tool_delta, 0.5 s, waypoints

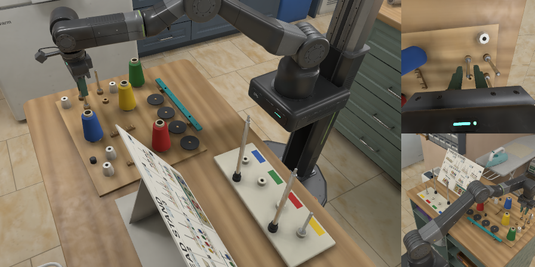R -350 676 841, 0 100 0, -52 0 85, 24. Base. Camera 764, 3 72 70, 100 -4 0

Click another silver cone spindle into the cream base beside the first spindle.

R501500492499501498476 B500500500
